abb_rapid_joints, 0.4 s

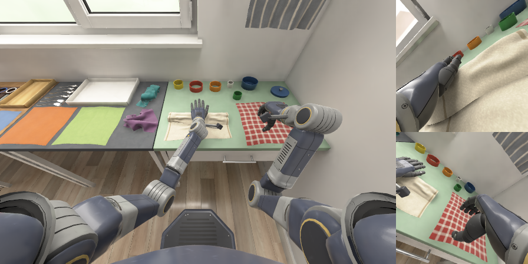R joints 11 29 8 121 11 -103 -12, 482 -274 963, 21 0 -98, 98 0 21, 60, tips 15 9 124, 21 84 126, 4 84 125, -13 85 122, -28 87 109. L joints -31 32 4 60 -47 -36 51, 670 -18 786, 50 -1 -87, -87 -1 -50, 29, tips 53 -104 74, 27 -143 97, 4 -153 102, -18 -145 98, -40 -123 85. Torso joints 526. Base. Head 0 53. Camera 107 -1 1379, 61 0 -80, 0 -100 0
T_ROB_R: MoveAbsJ [10.9,28.7,7.7,121.4,11.0,-102.5,-12.3], vmax, fine, tool0;
T_ROB_R: g_MoveTo 59.7;
T_ROB_R: Set_thumb [15.2,9.3,124.4];
T_ROB_R: Set_index [21.2,84.2,125.9];
T_ROB_R: Set_middle [3.9,83.8,125.5];
T_ROB_R: Set_ring [-12.9,84.9,121.8];
T_ROB_R: Set_little [-27.7,87.0,109.4];
T_ROB_L: MoveAbsJ [-31.0,32.0,4.2,59.9,-47.2,-36.4,51.0], vmax, fine, tool0;
T_ROB_L: g_MoveTo 29.1;
T_ROB_L: Set_thumb [52.8,-104.1,74.5];
T_ROB_L: Set_index [26.5,-143.0,97.0];
T_ROB_L: Set_middle [4.4,-153.3,101.9];
T_ROB_L: Set_ring [-17.8,-145.0,97.6];
T_ROB_L: Set_little [-39.9,-122.7,85.0];
Set_torso [525.8];
Set_base [0.0,0.0,0.0];
Set_head [0.1,52.6];

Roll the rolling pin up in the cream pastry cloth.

T_ROB_R: MoveAbsJ [10.9,28.7,7.7,121.3,10.9,-102.5,-12.3], vmax, fine, tool0;
T_ROB_R: g_MoveTo 59.4;
T_ROB_R: Set_thumb [15.5,9.2,124.4];
T_ROB_R: Set_index [21.2,84.4,125.9];
T_ROB_R: Set_middle [4.0,84.0,125.5];
T_ROB_R: Set_ring [-12.8,85.1,121.9];
T_ROB_R: Set_little [-27.5,86.6,109.5];
T_ROB_L: MoveAbsJ [-31.1,31.7,4.2,59.6,-48.2,-36.3,51.7], vmax, fine, tool0;
T_ROB_L: Set_thumb [50.5,-104.4,75.1];
T_ROB_L: Set_index [26.6,-143.5,96.6];
T_ROB_L: Set_middle [4.4,-153.2,102.0];
T_ROB_L: Set_ring [-17.7,-145.3,97.1];
T_ROB_L: Set_little [-40.0,-122.6,85.1];
Set_base [0.1,0.0,0.0];
